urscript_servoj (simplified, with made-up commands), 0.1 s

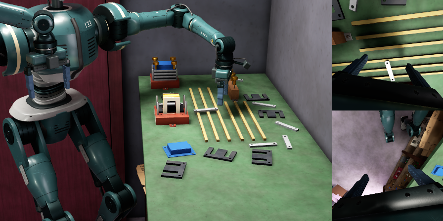R joints -20 133 43 134 -50 73 -118, 291 -198 1051, 0 0 -100, 0 100 0, 110. L joints 87 90 -97 100 -92 80 44, 364 503 867, 0 0 -100, 55 -83 0, 106. Torso joints 357. Base. Camera 1654 -922 1623, -69 61 -39, 66 75 0
right: servoj([-0.3492, 2.3188, 0.7466, 2.3426, -0.8807, 1.2733, -2.0646])
right: rq_move(0)
left: servoj([1.5142, 1.5664, -1.6952, 1.7487, -1.6005, 1.3933, 0.7721])
left: rq_move(8)
set_torso([0.357])
set_base([0.000, 0.000, 0.0000])

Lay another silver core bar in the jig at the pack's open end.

right: servoj([-0.3493, 2.3156, 0.7439, 2.3421, -0.8827, 1.2748, -2.0671])
left: servoj([1.5151, 1.5667, -1.6945, 1.7524, -1.6026, 1.3947, 0.7761])
set_base([-0.012, 0.020, -0.0777])
